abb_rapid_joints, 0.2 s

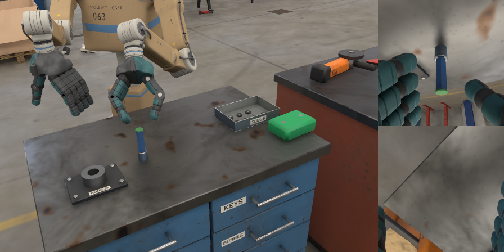R joints 68 -12 52 5 -114 -61, 619 53 1026, 0 0 -100, 0 100 0, 156, tips 0 -96 181, 43 93 184, 14 93 184, -14 93 184, -43 93 184. L joints 30 24 104 10 -102 -60, 636 362 1018, 51 21 -83, -38 93 0, 65, tips 0 48 180, 43 -43 183, 14 -43 183, -14 -43 183, -43 -43 183. Torso joints 570. Camera 1519 835 1514, -82 -29 -49, -30 95 -6
T_ROB_R: MoveAbsJ [68.1,-12.1,52.2,4.9,-114.3,-60.7], vmax, fine, tool0;
T_ROB_R: g_MoveTo 156.4;
T_ROB_R: Set_thumb [0.0,-95.8,180.6];
T_ROB_R: Set_index [42.7,92.9,183.7];
T_ROB_R: Set_middle [14.2,92.9,183.7];
T_ROB_R: Set_ring [-14.2,92.9,183.7];
T_ROB_R: Set_little [-42.7,92.9,183.7];
T_ROB_L: MoveAbsJ [30.0,24.4,104.2,9.7,-102.2,-59.9], vmax, fine, tool0;
T_ROB_L: g_MoveTo 65.1;
T_ROB_L: Set_thumb [0.0,48.0,180.3];
T_ROB_L: Set_index [42.7,-42.9,183.4];
T_ROB_L: Set_middle [14.2,-42.9,183.4];
T_ROB_L: Set_ring [-14.2,-42.9,183.4];
T_ROB_L: Set_little [-42.7,-42.9,183.4];
Set_torso [569.9];

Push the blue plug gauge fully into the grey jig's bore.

T_ROB_R: MoveAbsJ [68.1,-12.1,52.1,4.9,-114.2,-60.7], vmax, fine, tool0;
T_ROB_L: MoveAbsJ [30.4,24.3,101.4,9.5,-99.7,-60.4], vmax, fine, tool0;
T_ROB_L: g_MoveTo 52.7;
T_ROB_L: Set_thumb [0.0,39.7,180.4];
T_ROB_L: Set_index [42.7,-34.5,183.4];
T_ROB_L: Set_middle [14.2,-34.5,183.4];
T_ROB_L: Set_ring [-14.2,-34.5,183.4];
T_ROB_L: Set_little [-42.7,-34.5,183.4];
